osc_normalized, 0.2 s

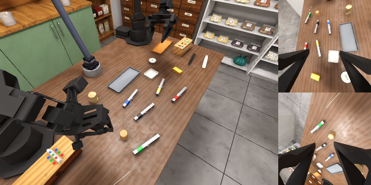R 366 -320 167, 31 39 -87, -79 -40 -46, 40. L 328 147 214, 11 -59 -80, -94 20 -27, 66. Camera 534 -427 539, -30 58 -76, 89 46 0

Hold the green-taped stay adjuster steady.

[0.132, -0.012, -0.107, 0.143, 0.242, -0.390, -0.21, 0.000, 0.000, 0.000, 0.000, 0.000, 0.000, -1.00]
